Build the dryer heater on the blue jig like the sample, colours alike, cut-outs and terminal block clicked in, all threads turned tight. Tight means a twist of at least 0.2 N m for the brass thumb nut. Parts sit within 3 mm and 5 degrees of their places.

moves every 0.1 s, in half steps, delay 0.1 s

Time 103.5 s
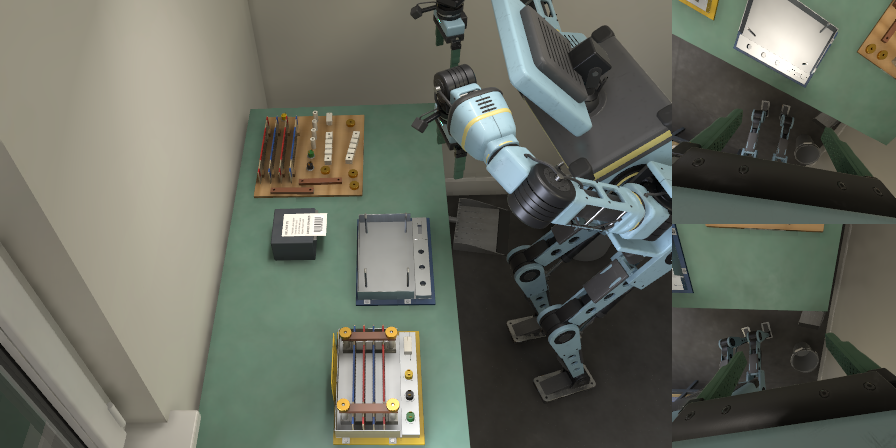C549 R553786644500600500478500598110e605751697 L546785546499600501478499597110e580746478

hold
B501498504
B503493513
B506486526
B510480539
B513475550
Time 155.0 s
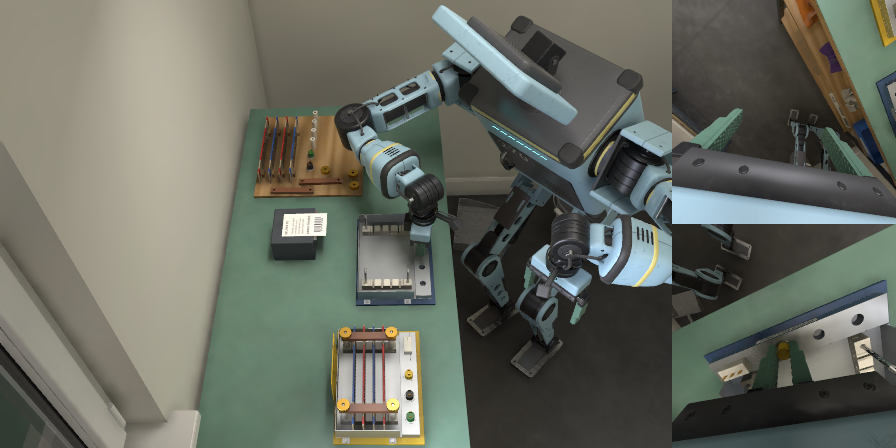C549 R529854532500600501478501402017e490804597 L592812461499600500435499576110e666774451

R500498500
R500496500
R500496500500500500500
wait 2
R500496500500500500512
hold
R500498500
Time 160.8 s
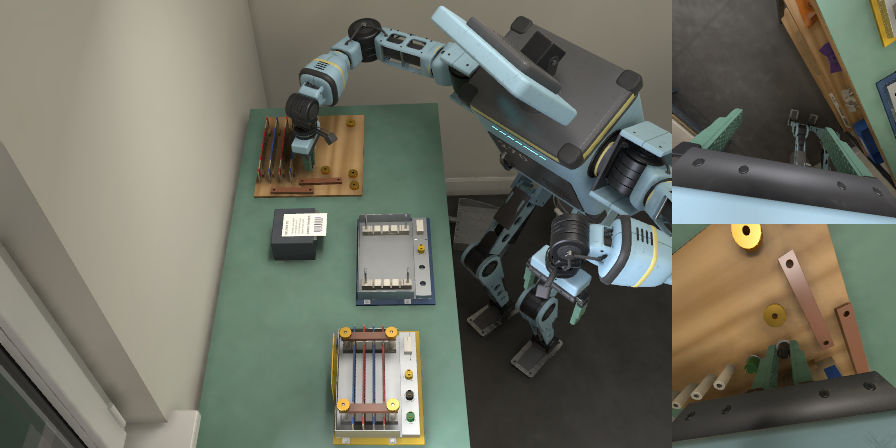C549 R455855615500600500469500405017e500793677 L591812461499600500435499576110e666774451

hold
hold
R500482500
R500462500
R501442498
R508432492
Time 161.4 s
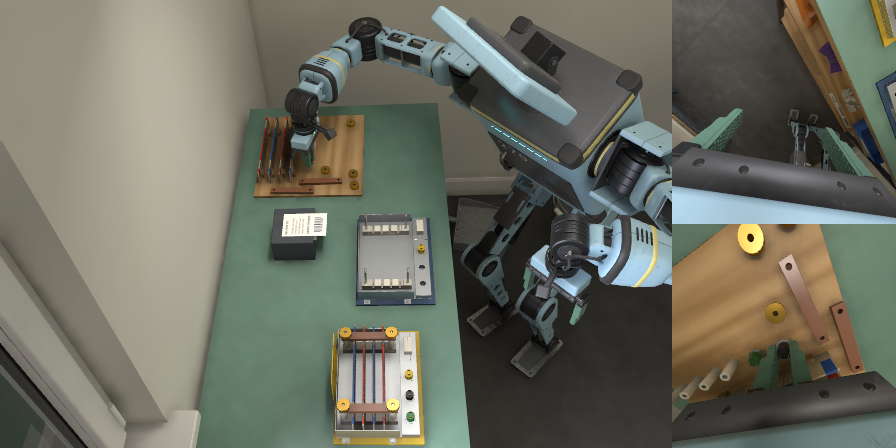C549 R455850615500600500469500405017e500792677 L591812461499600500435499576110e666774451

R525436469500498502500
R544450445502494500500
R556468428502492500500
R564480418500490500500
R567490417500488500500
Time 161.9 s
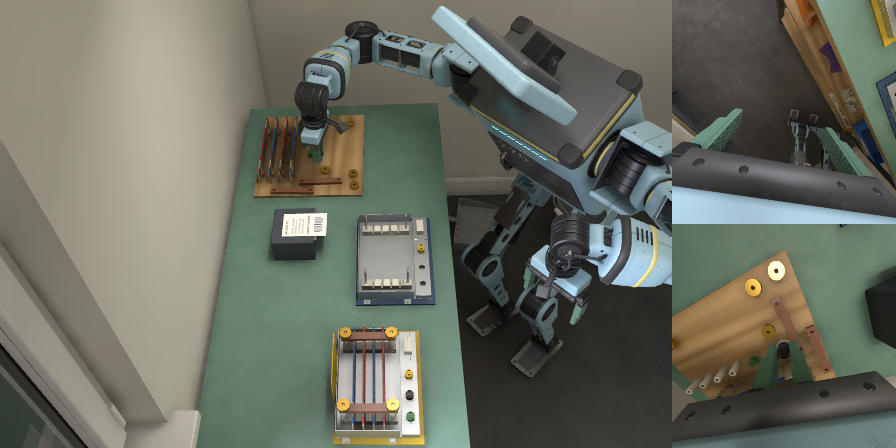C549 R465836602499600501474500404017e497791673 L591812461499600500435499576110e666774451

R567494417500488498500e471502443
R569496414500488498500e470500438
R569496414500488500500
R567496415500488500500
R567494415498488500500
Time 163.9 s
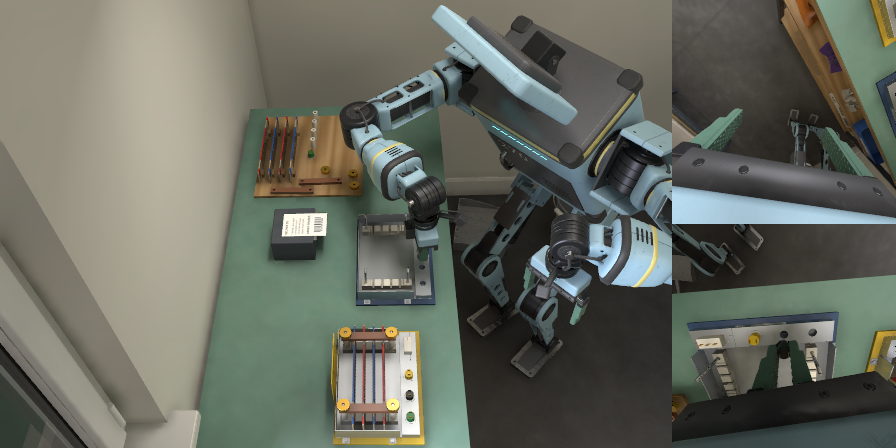C549 R528844519500600501511501401017e494793587 L591812461499600500435499576110e666774451

R498526500
R500514500
R500508500
hold
hold
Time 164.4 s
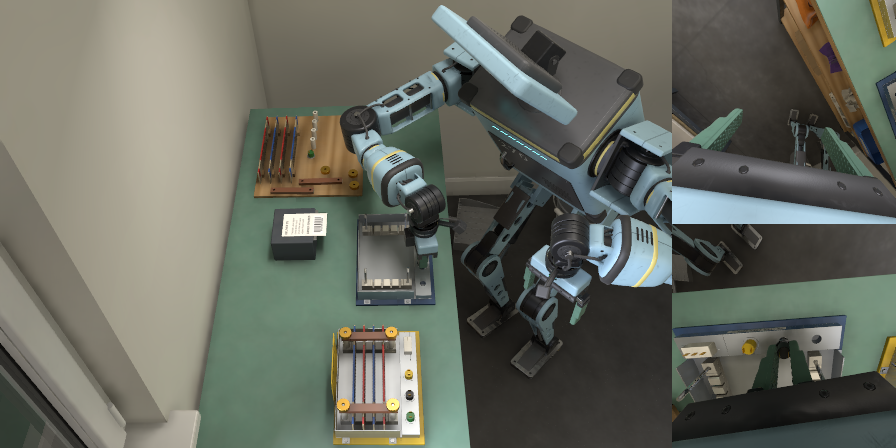C549 R528849519500600501511501401017e494798587 L591812461499600500435499576110e666774451

hold
hold
hold
R498498500
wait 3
R500506500500498498500
R502512501
R500518502500498498500
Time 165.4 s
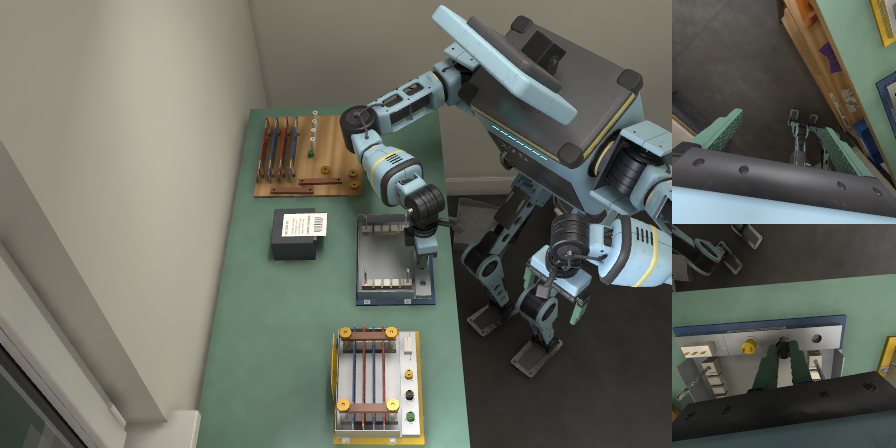C549 R528850519501600500511500401017e494798588 L591812461499600500435499576110e666774451

R500520502
R500514500
hold
hold
hold
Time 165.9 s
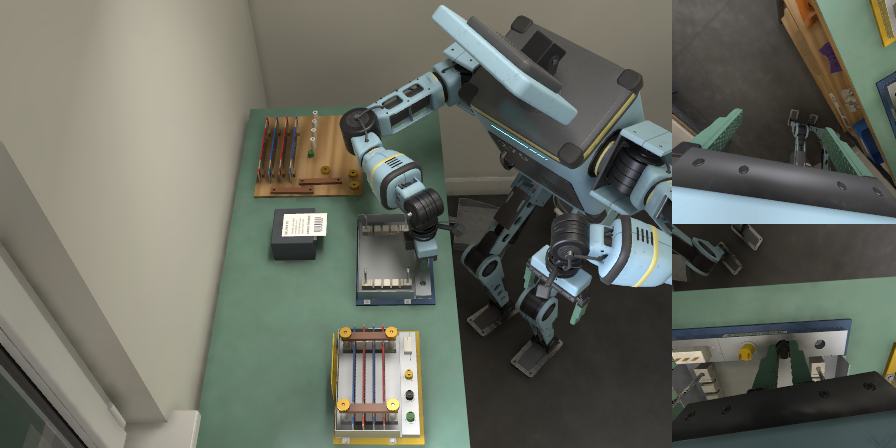C549 R528853519501600500512500401017e494800588 L591812461499600500435499576110e666774451

R498508500
R498516500
R498522500
R498528500
R498532500
R498532500
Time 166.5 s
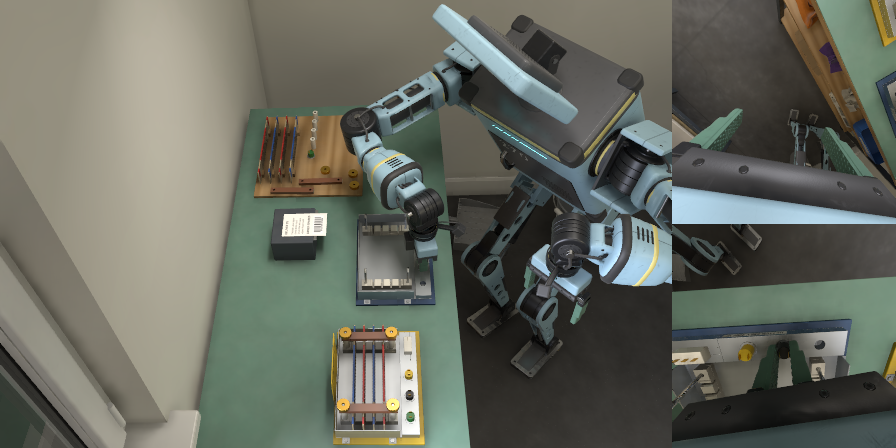C549 R529853519501600500512499401017e494800588 L592812462499600500435499576110e666774451

hold
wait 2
R498516500
R498504500
R498500500
R498498500
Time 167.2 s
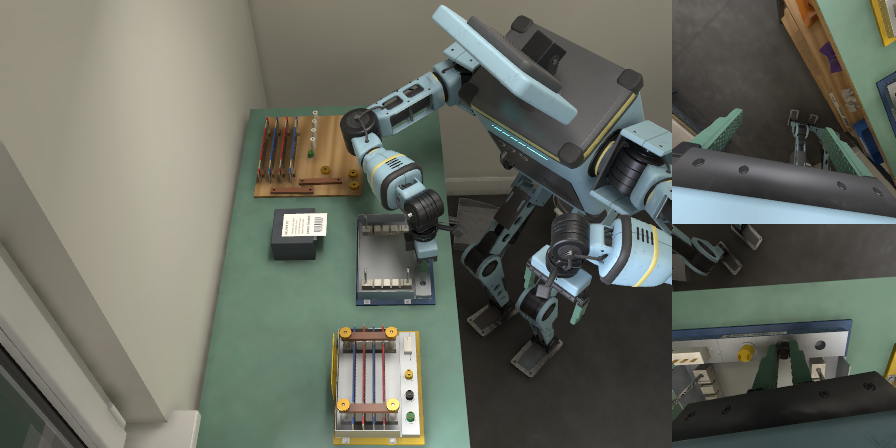C549 R529854519501600500512500401017e494800588 L592812461499600500435499576110e666774451

hold
hold
R498498500500500500512
hold
hold
hold
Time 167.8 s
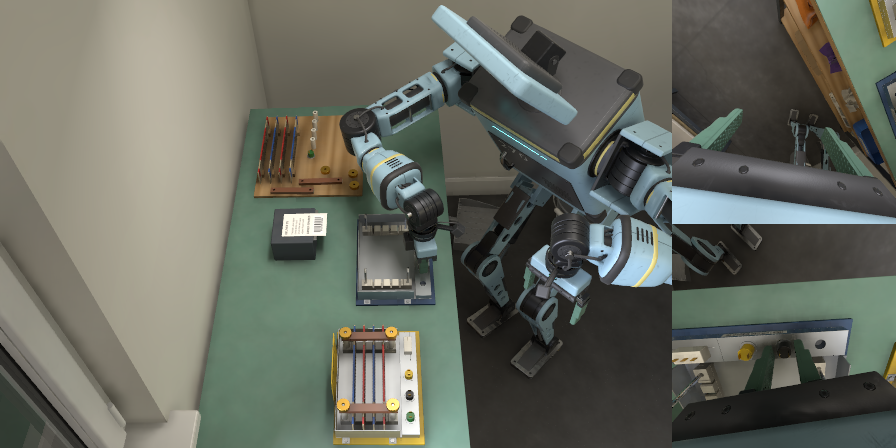C549 R528853520501600500512500401029e494800588 L591812461499600500435499576110e666774451

hold
hold
R500482500
R500464502e497474497
R498446507
R489438515502502501504
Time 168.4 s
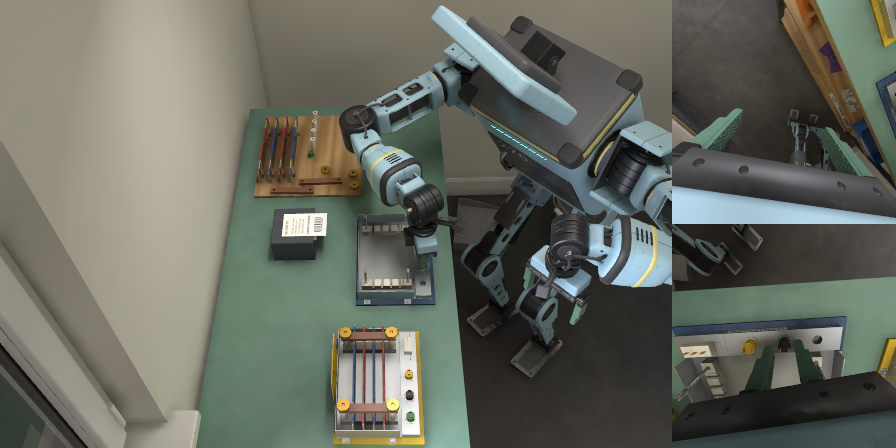C549 R528848520501600500513500401029e494798588 L591812461499600500435499576110e666774451

R471442538500508500500
R455458565500514500500
R443476583500520500500
R440488588500522500500
R438496588502524500500e474494602
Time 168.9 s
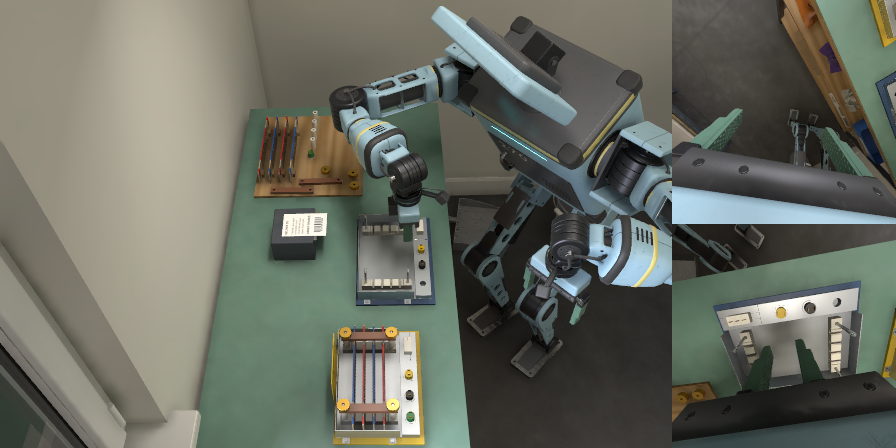C549 R518836535501600499501499400033e487792602 L591812461499600500435499576110e666774451

R438498588502526500500e481494604
R438500588500526500500e488496608
R438500590500524500500
R438500590502524501500
R438500588502526501500
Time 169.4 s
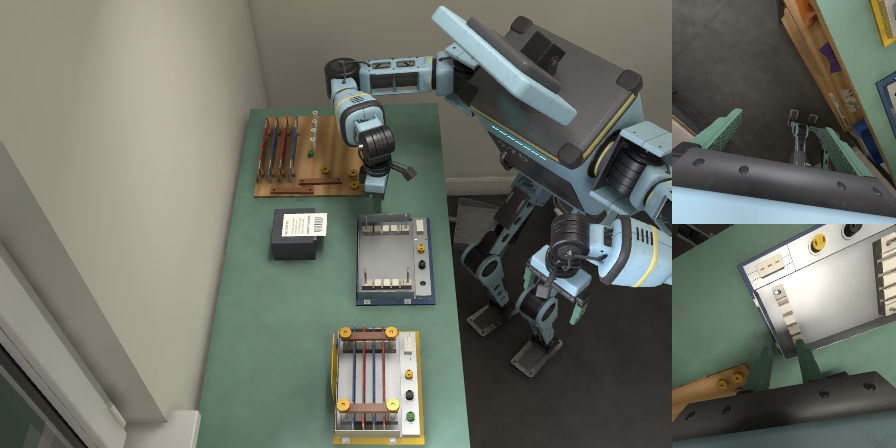C549 R501836559501600499477500403033e483791631 L591812461499600500435499576110e666774451

R440500588500526500500
R438498588500524500500
R438498588500524500500
R438498588502526500500
R438498588502526501500
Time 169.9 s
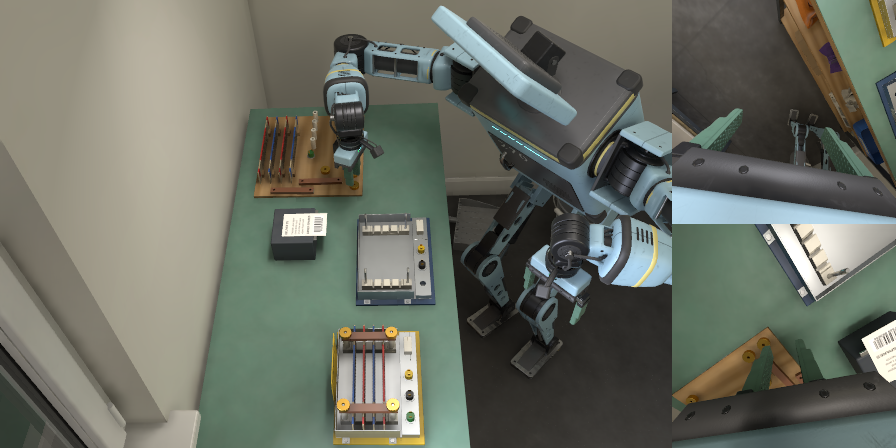C549 R485836584500600499455500411033e489791657 L591812461499600500435499576110e666774451

R438500588500524502500
R438500588500524500500
R438500588500526500500
R438500588500526500500
R440504588502524501500
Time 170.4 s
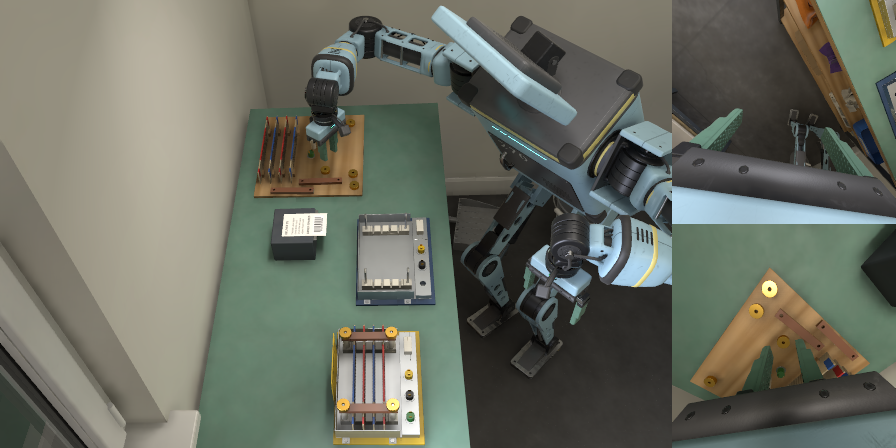C549 R469835608500600500435500424033e499790676 L591812461499600500435499576110e666774451

R441514583502518501500
R447526575500514500500
R462540553
R478546528
R492538510
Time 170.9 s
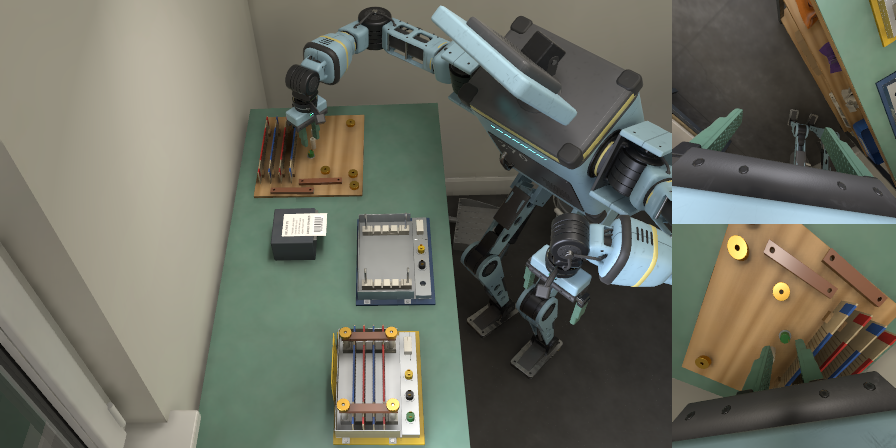C549 R456842627500600500426500433033e506789685 L591812461499600500435499576110e666774451

R499524502
R500512500
R500508500
hold
hold
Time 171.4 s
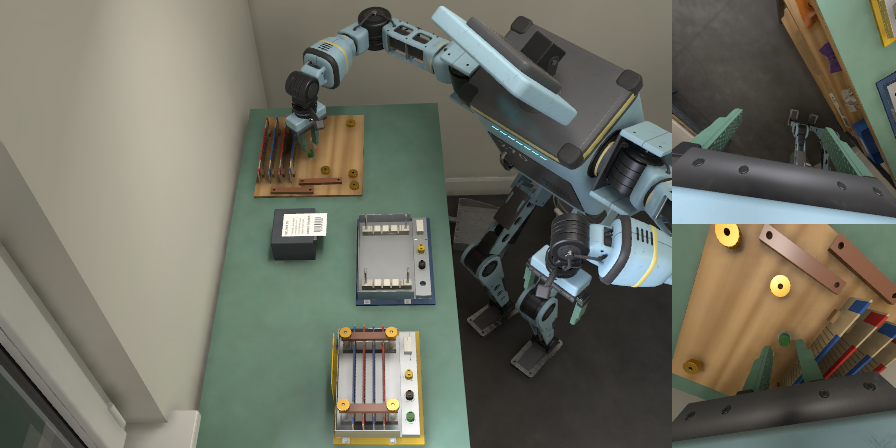C549 R455847628500600500426500433033e507789685 L591812461499600500435499576110e666774451

hold
R500506498
R500514498
R500526498
R500534498
R500532500
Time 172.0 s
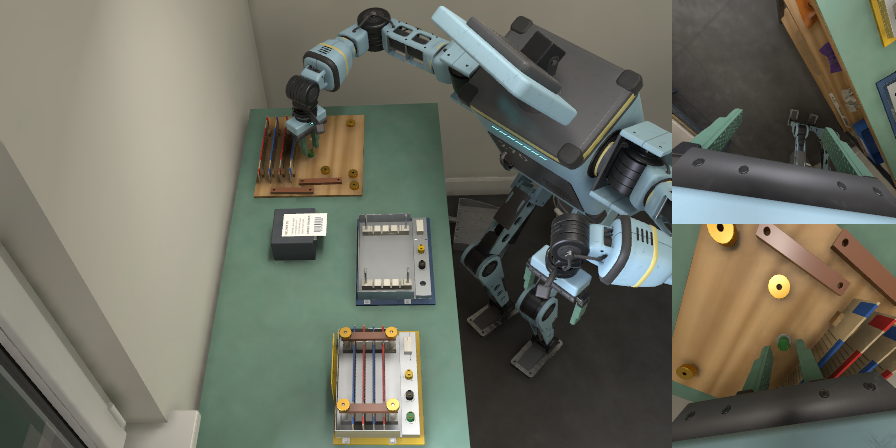C549 R455851628500600501426500433033e506790685 L591812461499600500435499576110e666774451

R500522500
R500510500
hold
hold
R502500500500502500467
hold
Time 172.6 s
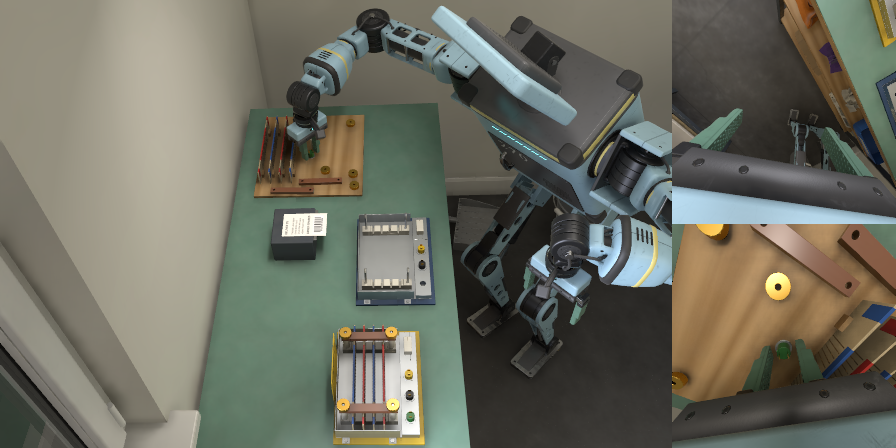C549 R455855628500600501426500433033e506790684 L591812461499600500435499576110e666774451

R500500500500500500500
hold
hold
hold
R500482500
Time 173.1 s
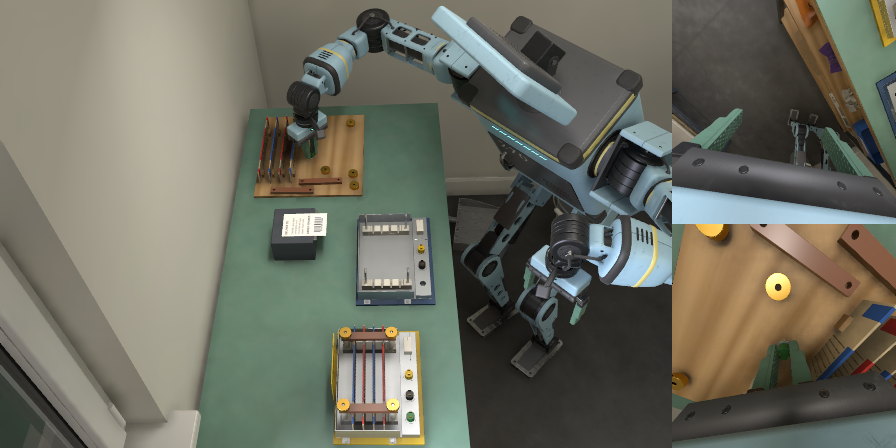C549 R455855628500600501425500433017e506790684 L591812461499600500435499576110e666774451

R500464500
R501444498
R506432490500498500500
R521436468500496500500
R535450444500492500500
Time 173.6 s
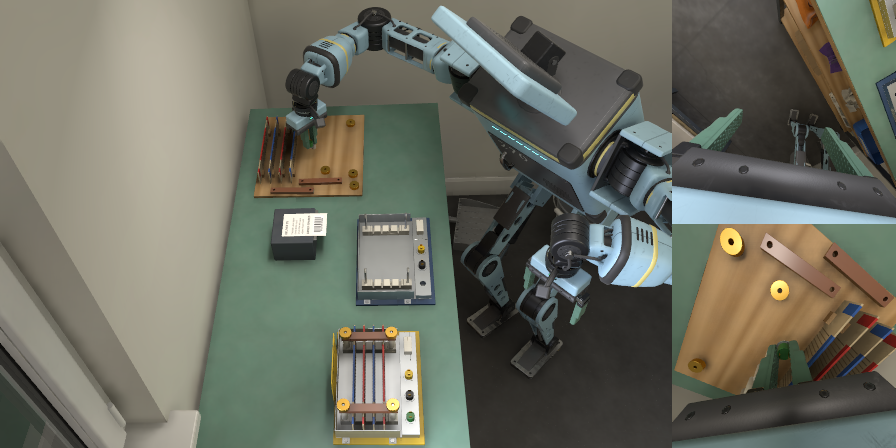C549 R456842626499600500426500433017e506789685 L591812461499600500435499576110e666774451

R549468424500486500500
R554480414500482500500
R555488410500480500500
R557494409500478500500
R557496407500478498500e461510438
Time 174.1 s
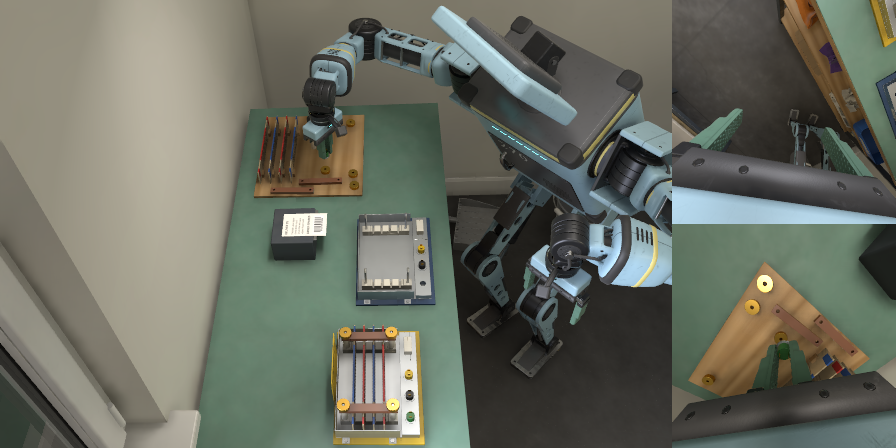C549 R469835604499600500437500422017e499791676 L591812461499600500435499576110e666774451

R557496409500480498500e462504431
R555496410500480500500
R555496410500478500500
R557496409500478500500
R557496409500480500500
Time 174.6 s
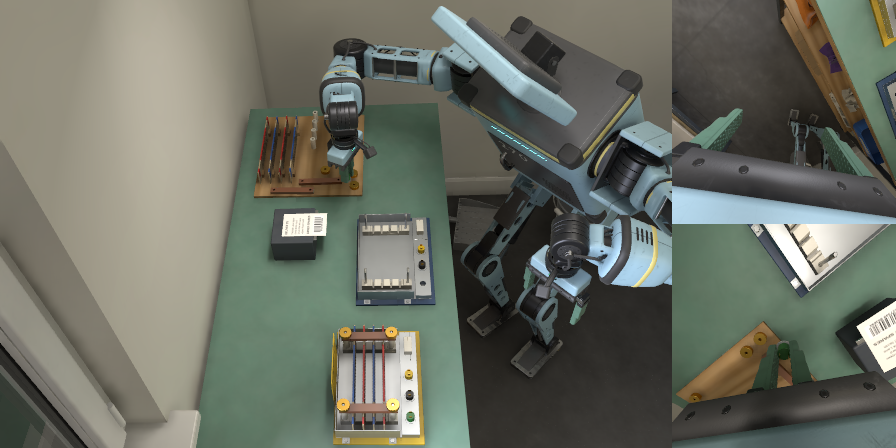C549 R484834579500600501454500411017e489794656 L591812461499600500435499576110e666774451

R557496409500480500500
R555496410500480498500e487500400
R555496410500478498500e493496401
R557494409498478500500e499484399
R557496409498478500500e505476400
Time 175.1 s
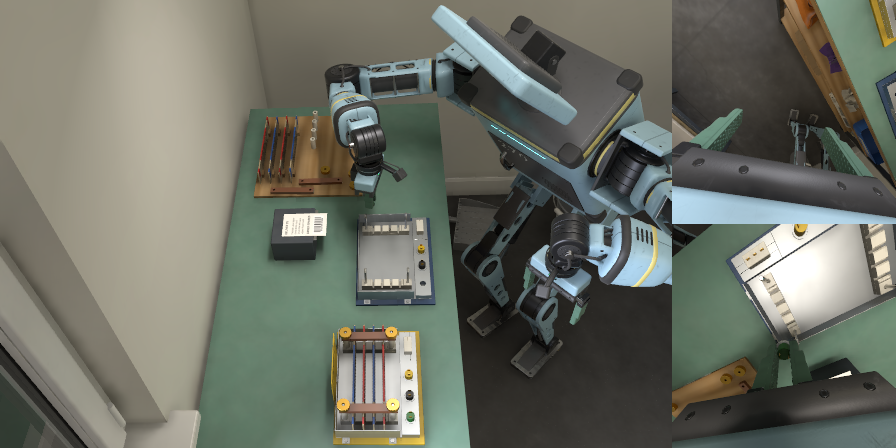C549 R499833554500600501472501404017e484795629 L591812461499600500435499576110e666774451

R557496409500480500500e512480400
R555496410500480500500e519490398
R557496409500480500500e526494400
R557496409498478499500e534494400
R557498409498480499500e539494410
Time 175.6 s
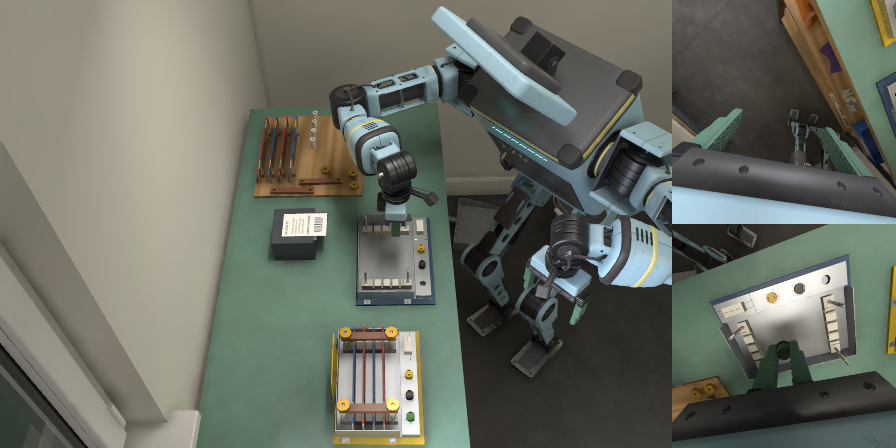C549 R515832529500600501491501400017e487791602 L591812461499600500435499576110e666774451

R554508412500484500500
R551518417500486500500
R538538437
R523552461498498500500
R510560483
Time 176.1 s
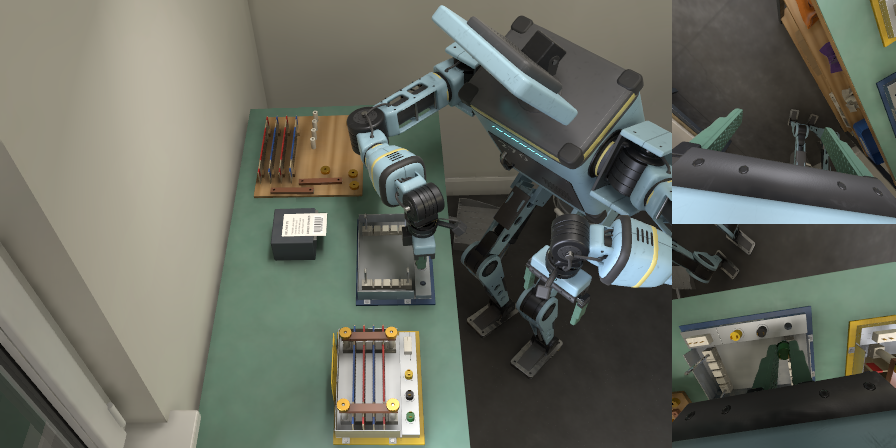C549 R527838508500600501504501400017e499791579 L592812461499600500435499576110e666774451

R503556495
R500540500
R500526500
R500514500
R500508500
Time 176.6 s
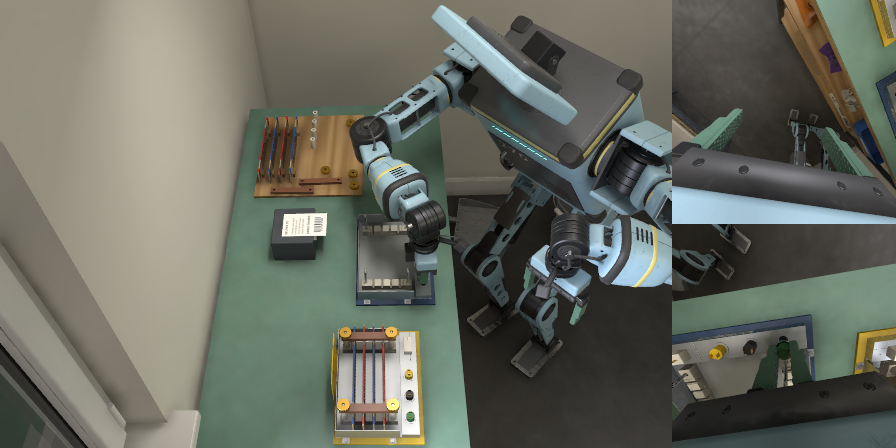C549 R528849507500600501503501400017e500798578 L591812461499600500435499576110e666774451

hold
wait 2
R502502501500498500500
R505508503
R503516503
R500520502
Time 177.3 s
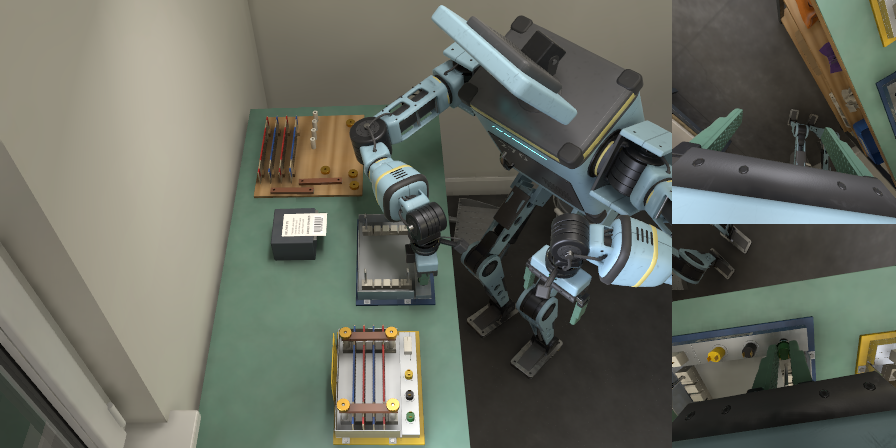C549 R528850507500600501504501400017e500799578 L591812461499600500435499576110e666774451

R500514500
hold
hold
hold
R500508500
R500514500
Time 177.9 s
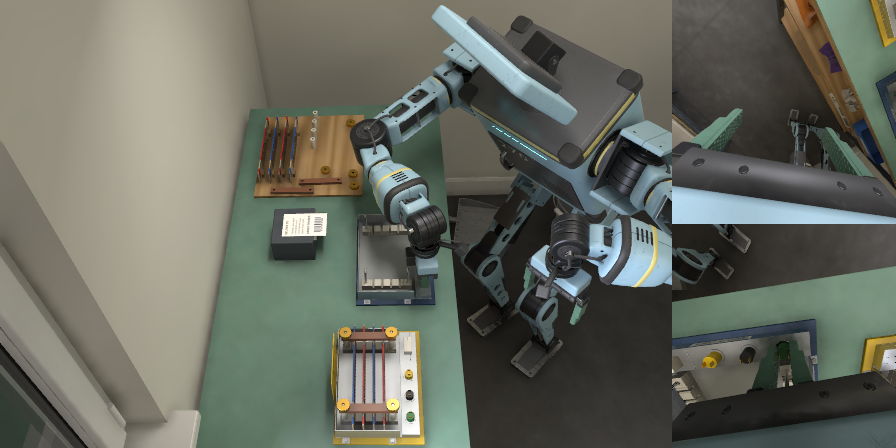C549 R528853507500600500504500400017e500801578 L591812461499600500435499576110e666774451

R500520500
R500526500e499506502
R500528500
R498530500500500500500
hold
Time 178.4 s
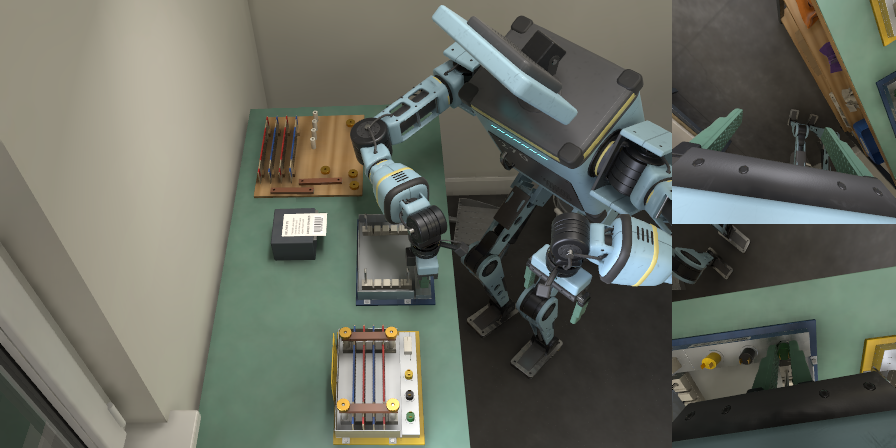C549 R528854507500600500504500400017e500800578 L592812462499600500435499576110e666774451

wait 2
R500516500
R500504500
R500498500
R500496500
hold
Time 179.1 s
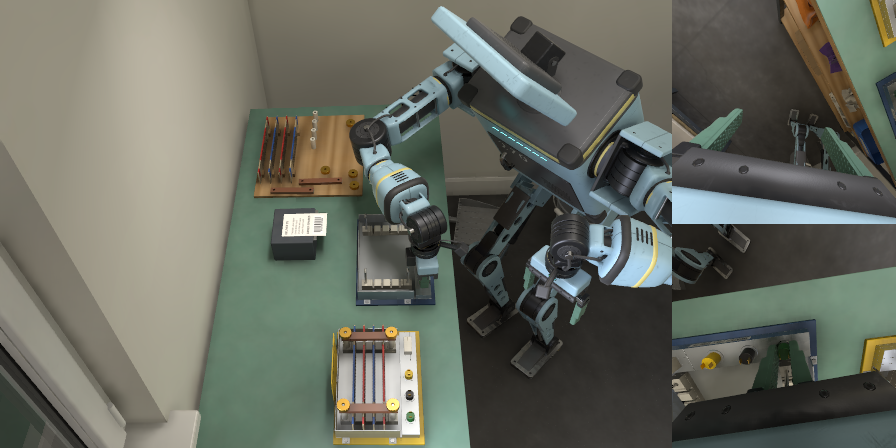C549 R528854507500600500504500400017e500800578 L591812461499600500435499576110e666774451

hold
R500496500500500500512
hold
hold
R500500502502500500500
hold
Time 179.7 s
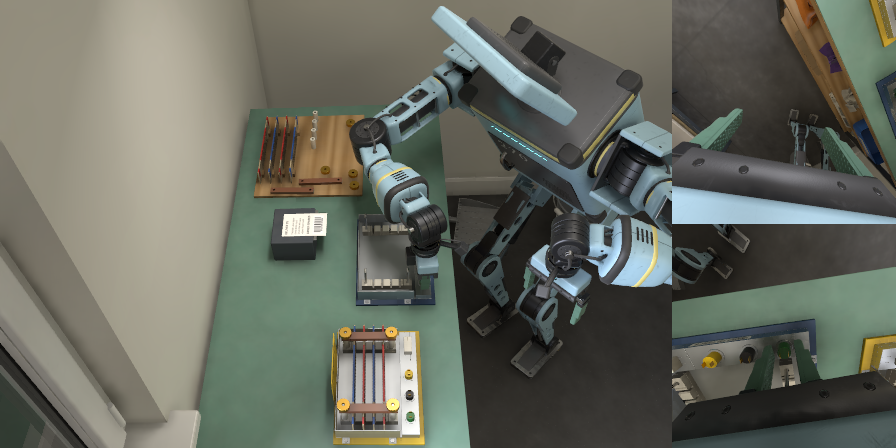C549 R528853507500600500504500400029e500800578 L591812461499600500435499576110e666774451

R500500500
hold
hold
R500482500
R500460500
R500434500
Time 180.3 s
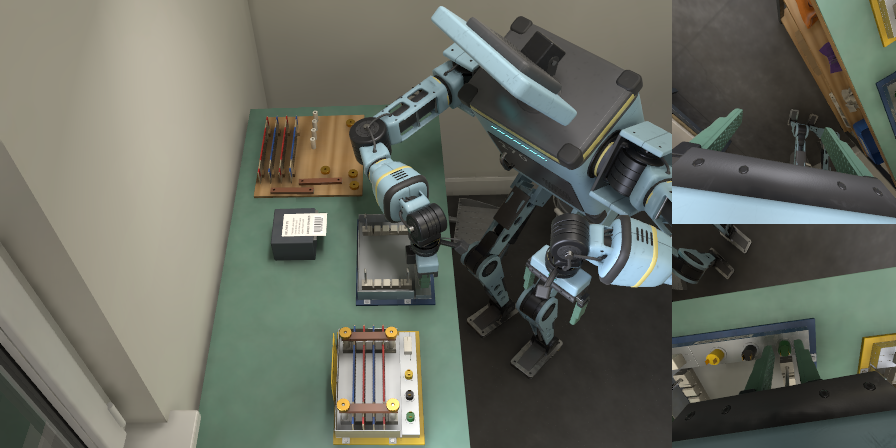C549 R528850507500600500505500400029e500799578 L591812461499600500435499576110e666774451

R499420504
R492422517500502500500
R480436534500506500500e478464528
R464458561500516500500e462476555
R451476585500526500500e452490580
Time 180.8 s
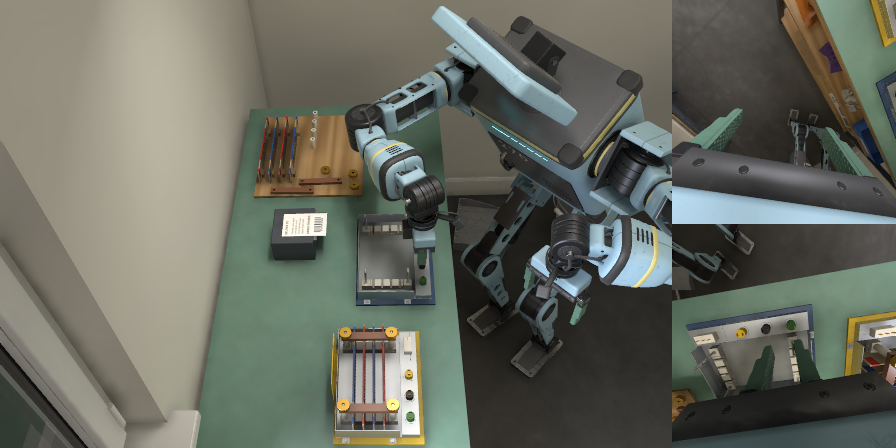C549 R526831512500600500501500400029e498790581 L592812461499600500435499576110e666774451

R446492594500532500500
R446498594500536500500
R446504596502538500500
R446504596502540500500
R446504594500540500500e478502609
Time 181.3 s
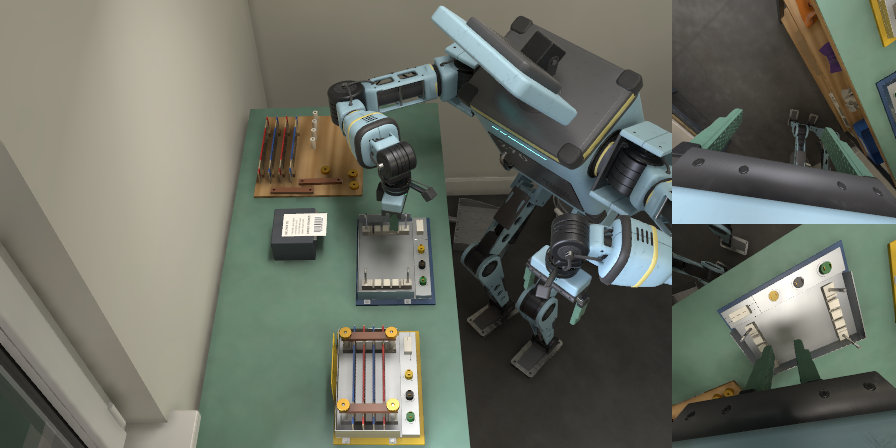C549 R512830538500600500469500405029e486790605 L591812461499600500435499576110e666774451

R446506594500538500500e486498609
R446506594500538500500
R446504594502538500500
R446504594502538500500
R446504594500538500500
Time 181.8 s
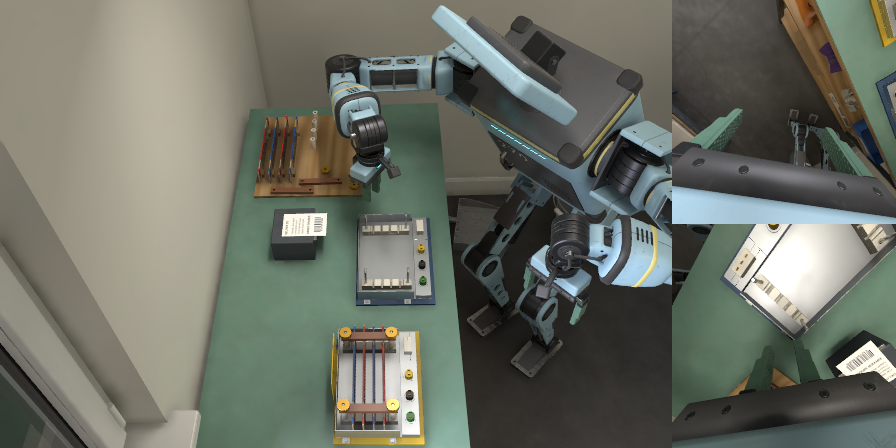C549 R497831564500600500437500422029e484791635 L591812461499600500435499576110e666774451

R446504594500538500500
R446504594500538500500
R448504594500538500500
R448506594502538500500
R446504594502538500500
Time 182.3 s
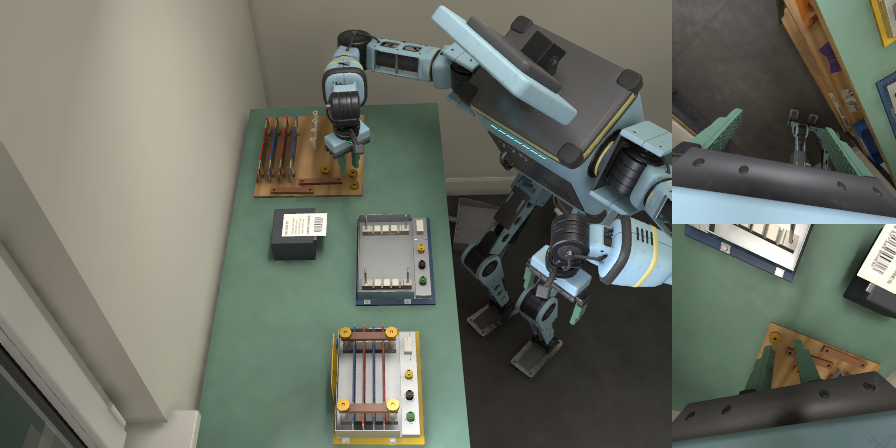C549 R483832590500600500414500449029e491791663 L591812461499600500435499576110e666774451

R446504594500538500500
R446504594500538500500
R446504594500538500500
R446506594500538500500
R446508594500538502500
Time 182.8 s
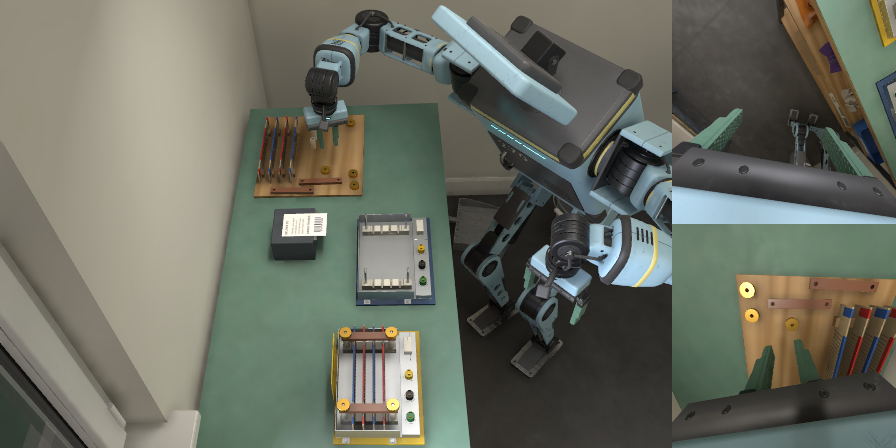C549 R469833616500600500401500483029e504789682 L591812461499600500435499576110e666774451

R447516592502530501500
R451528585502522500500
R464540561500512500500e517502516
R476546537500506500500e509504510
R490538517e503504503
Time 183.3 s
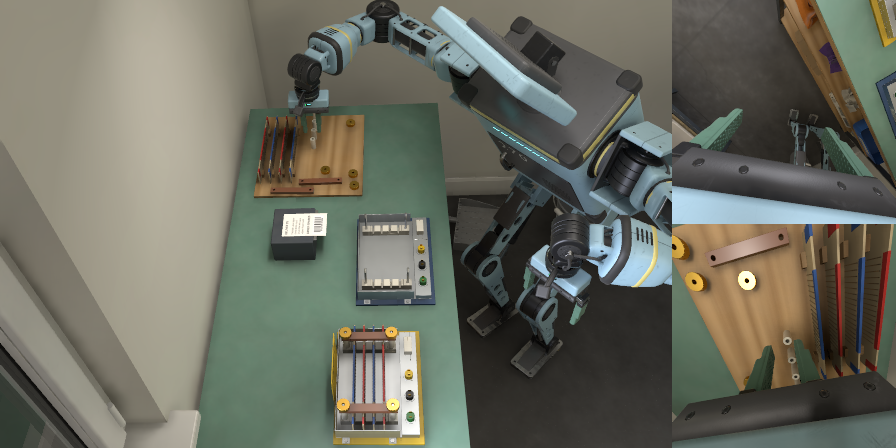C549 R457841638500600500400500505029e512787690 L591812461499600500435499576110e666774451

R497526505e500500502
R502518500e498502500
R500508498
hold
hold
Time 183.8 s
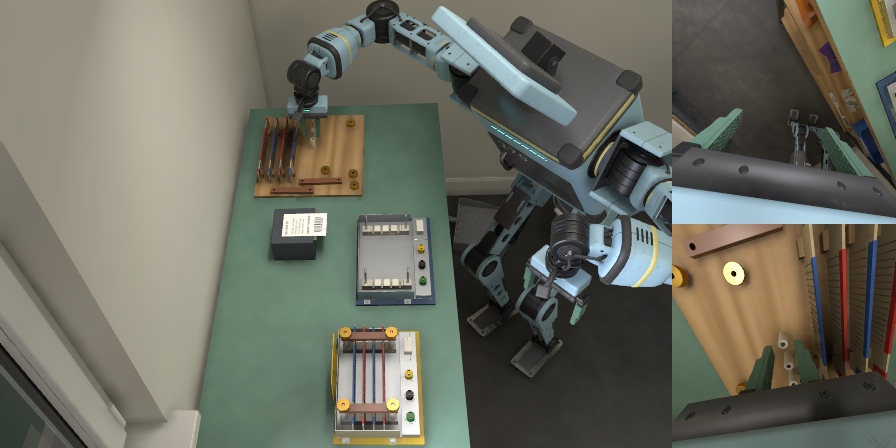C549 R456846639500600501400500505029e512787691 L591812461499600500435499576110e666774451

hold
R501508498
R503516497
R501526498
R500530498498500500500
R500528500
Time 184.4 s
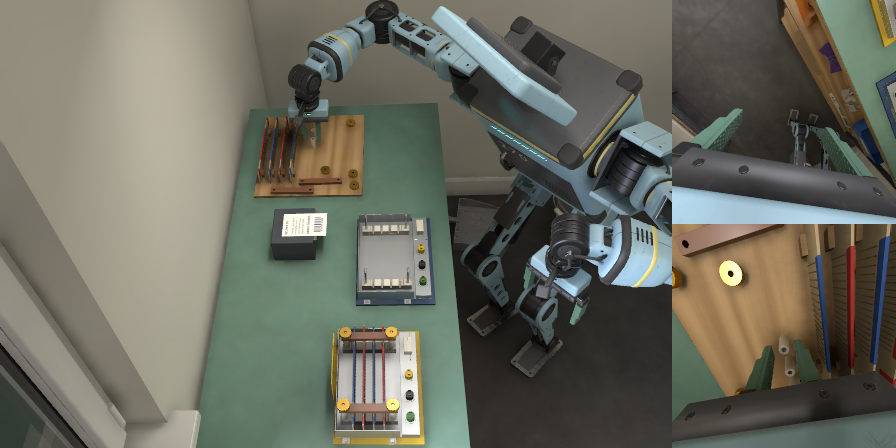C549 R457850638500600501400500505029e512787690 L591812461499600500435499576110e666774451

R500520502
R500510500
hold
hold
hold
R500500500500500500471
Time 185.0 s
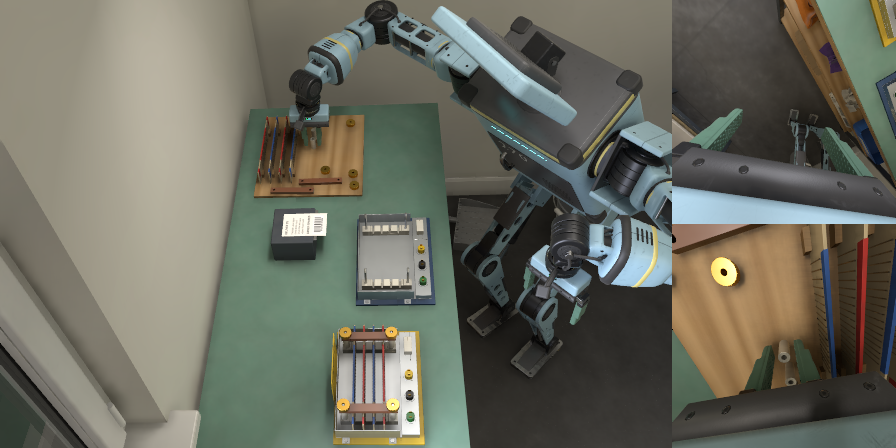C549 R457853638500600500400500505029e512788690 L591812461499600500435499576110e666774451

hold
hold
hold
hold
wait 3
R500484500
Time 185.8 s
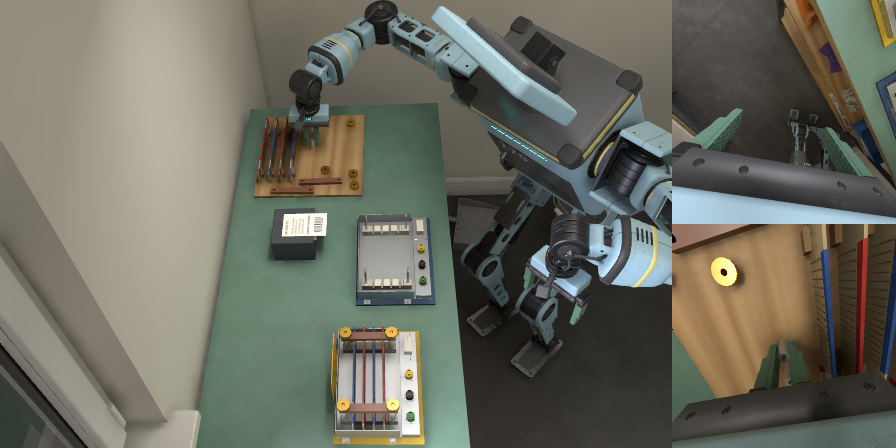C549 R457853638500600500400500505014e512788690 L591812461499600500435499576110e666774451

R501464498
R511446487
R522438474500504500500
R539444451502508500500
R553456431502512500500
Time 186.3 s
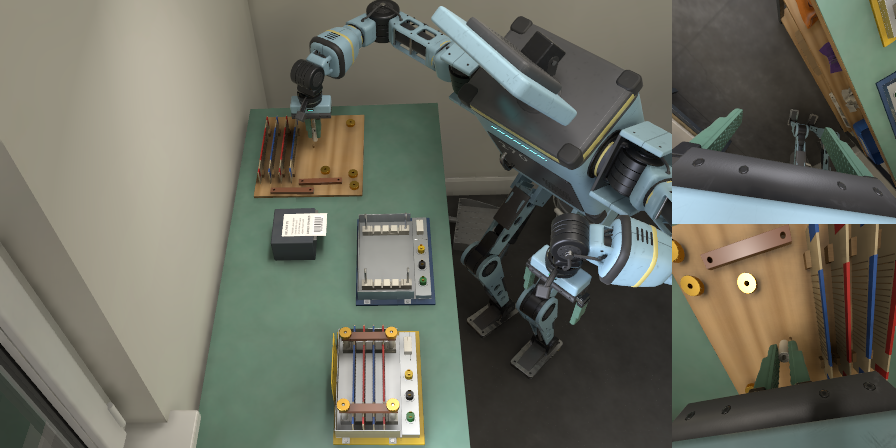C549 R460842634499600500400499507014e512787691 L591812461499600500435499576110e666774451

R562468420500514500500
R564476418500516500500
R564480418500516498500
R564482418500516498500
R564482418500516500500e458502447 Le498500500
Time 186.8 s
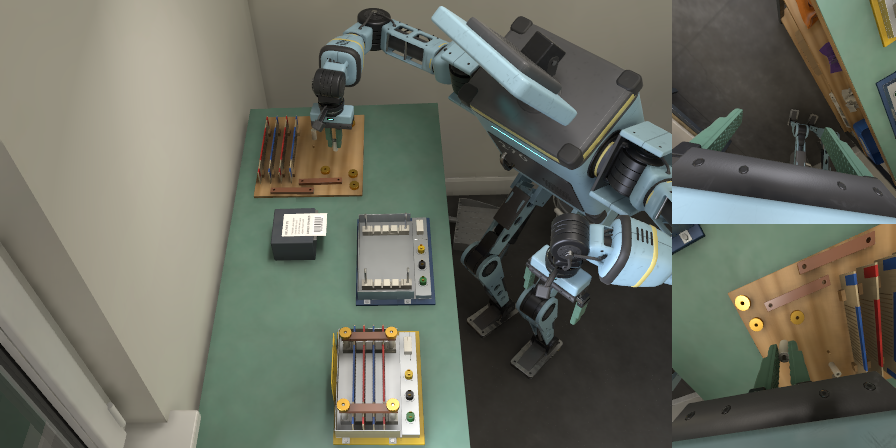C549 R474834614500600501402499519014e505789684 L591812461499600500435499576110e666774451

R565480415500516500500e454496440
R565480415500516500500e454498433
R564482418500516498500
R564482418500516498500
R563482416498516500500
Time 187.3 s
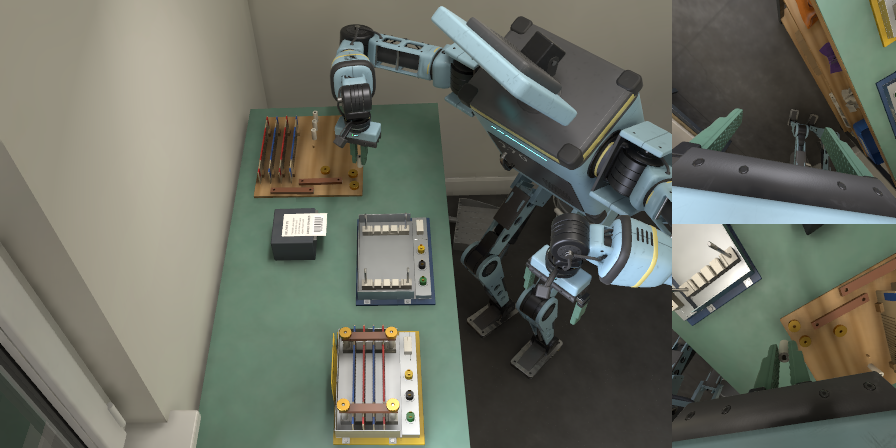C549 R493829589500600501406500535014e493789666 L591812461499600500435499576110e666774451

R563482416498516500500
R564482418500516498500
R564484418500516498500e481484393
R564486418500514500500
R560498421498512500500
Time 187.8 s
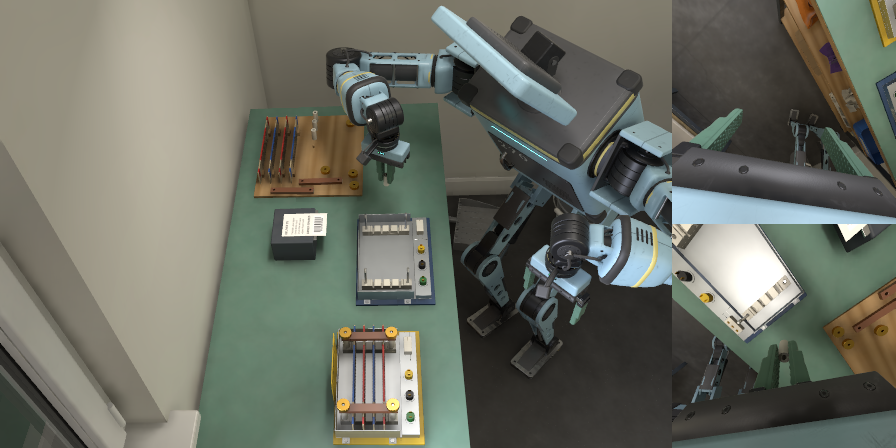C549 R510824566501600501412500548014e484787638 L591812461499600500435499576110e666774451

R556512428498510500500
R539528449
R522538472
R508534490500500498500
R501522498
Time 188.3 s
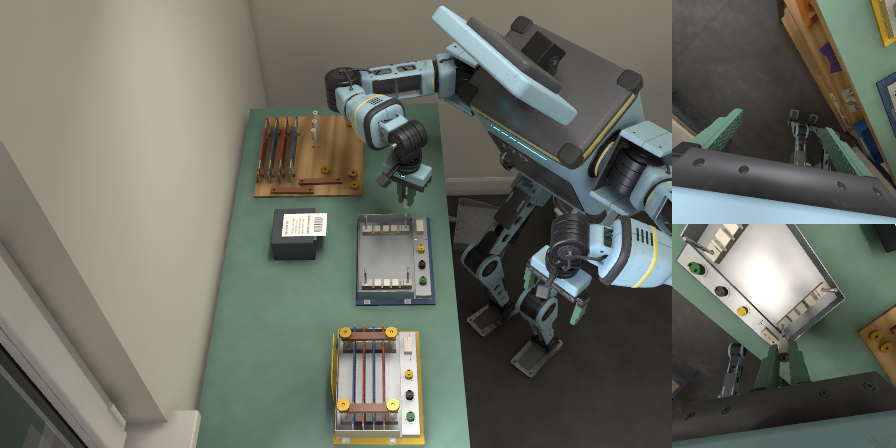C549 R521830552500600501415500553014e484789617 L591812461499600500435499576110e666774451

R498512500
R498506500
hold
hold
hold
R498506499
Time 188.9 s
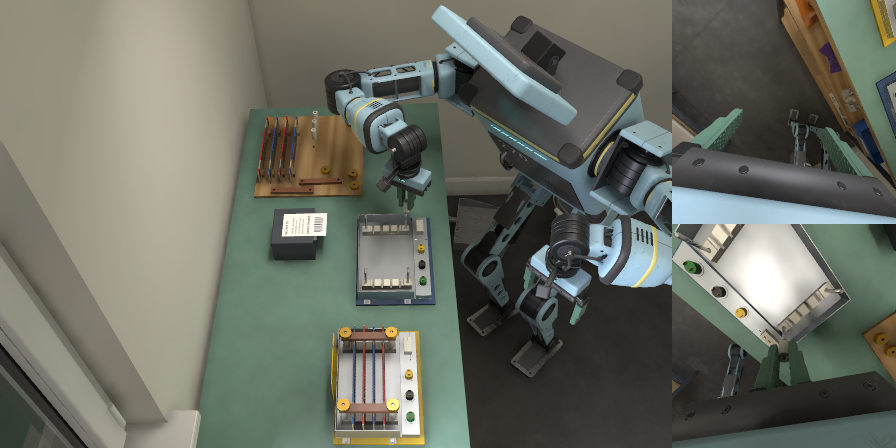C549 R521832552501600501415500553014e484791617 L591812461499600500435499576110e666774451

R497510497
R498516499
R500518500
R500512500
R500504500
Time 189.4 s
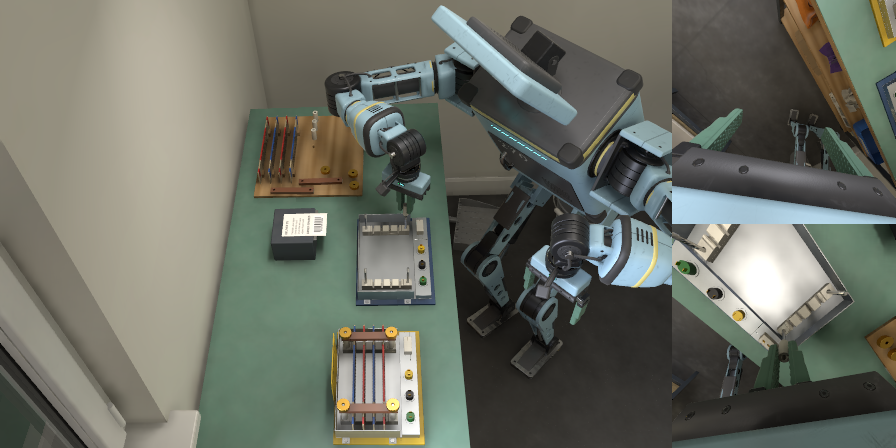C549 R520836551501600501415500553014e484792618 L591812461499600500435499576110e666774451

hold
hold
R500516500
R500532500
R500548500
R500554500
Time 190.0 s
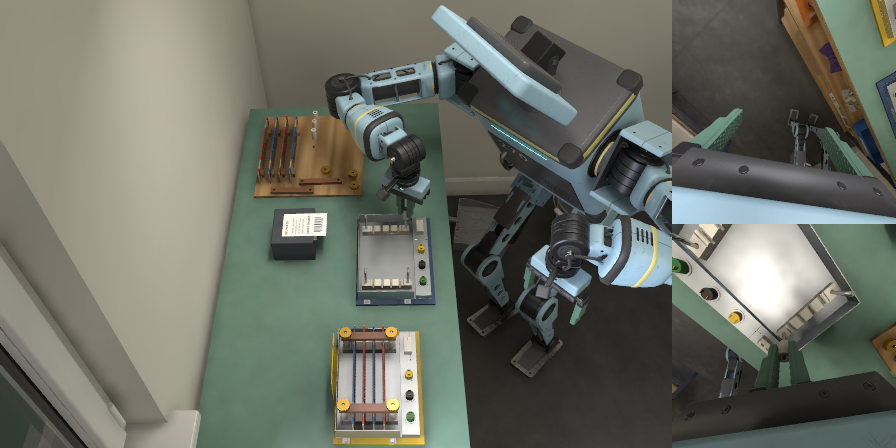C549 R520841551501600501415500553014e484795618 L591812461499600500435499576110e666774451

R500546500e501516504
R500530500
R500514500
hold
hold
